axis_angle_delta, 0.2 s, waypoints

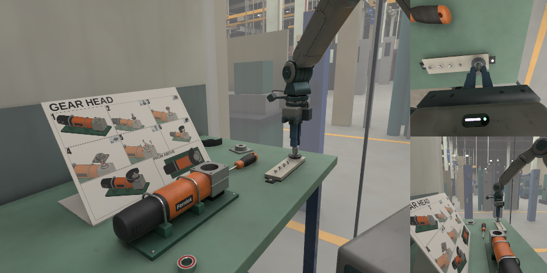R 530 -107 71, -1 0 -100, 35 -94 0, 13. Base. Camera -12 522 313, 85 -46 -25, -49 -87 -6

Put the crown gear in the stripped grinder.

position: 0.0 0.0 1.6; rotation: -0.30 -0.79 -0.53 0.1; gripper: 0.0
base: 0.0 0.0 0.0
